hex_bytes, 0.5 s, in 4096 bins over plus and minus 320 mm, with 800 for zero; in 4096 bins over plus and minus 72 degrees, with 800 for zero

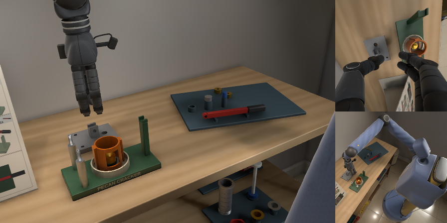R -204 332 705, 2 100 1, 22 0 -98, 35, tips 0 -30 177, 15 28 178, -15 28 178. Camera 481, -2 46 89, 100 4 0

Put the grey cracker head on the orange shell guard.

7BB7008547E87F1D01C3D800800800800800800800800800
